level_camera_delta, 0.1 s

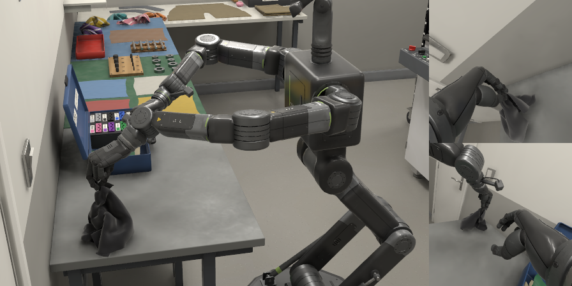R -233 767 1619, -16 82 -55, -65 -51 -57, 44, tips 15 18 124, 24 76 126, 6 76 125, -10 41 66, -21 40 59. L -333 798 1381, -22 97 -12, 86 25 44, 0, tips 16 -38 125, 25 -50 126, 8 -51 127, -10 -43 56, -22 -42 51. Base. Camera 1808, 0 44 90, 100 1 0

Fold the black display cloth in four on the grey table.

R506499504490502492500t500500500m500499500r500500499l500500500 L508474504499503502500t501475490i495512495m496513493r500500500l500500500 B500500500
